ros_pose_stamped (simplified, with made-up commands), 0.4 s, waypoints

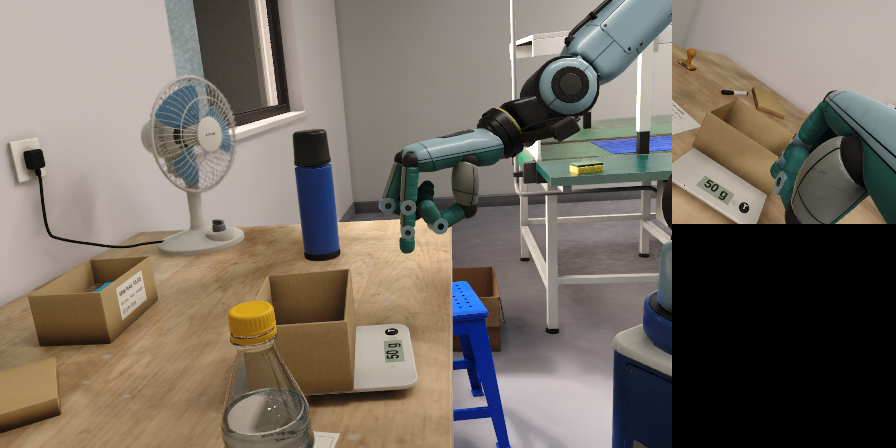R 334 470 862, 4 42 -91, 32 85 41, 0, tips 26 52 96, 20 57 148, 7 52 89, -12 48 79, -26 46 71. Camera -254 818 1062, 89 -38 -24, -42 -90 -10
pose: {position: {x: 0.3336, y: 0.4696, z: 0.8616}, orientation: {x: -0.161, y: -0.963, z: -0.217, w: 0.013}}
gripper: {position: 0.0000}
thumb: {thumb_x: 0.0256, thumb_y: 0.0519, thumb_z: 0.0957}
index: {index_x: 0.0204, index_y: 0.0571, index_z: 0.1482}
middle: {middle_x: 0.0069, middle_y: 0.0517, middle_z: 0.0889}
ring: {ring_x: -0.0120, ring_y: 0.0482, ring_z: 0.0789}
little: {little_x: -0.0262, little_y: 0.0462, little_z: 0.0708}

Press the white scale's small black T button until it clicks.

pose: {position: {x: 0.3273, y: 0.4561, z: 0.8864}, orientation: {x: -0.160, y: -0.963, z: -0.215, w: 0.014}}
thumb: {thumb_x: 0.0259, thumb_y: 0.0518, thumb_z: 0.0953}
index: {index_x: 0.0199, index_y: 0.0569, index_z: 0.1481}
middle: {middle_x: 0.0069, middle_y: 0.0517, middle_z: 0.0890}
ring: {ring_x: -0.0120, ring_y: 0.0483, ring_z: 0.0788}
little: {little_x: -0.0260, little_y: 0.0460, little_z: 0.0712}
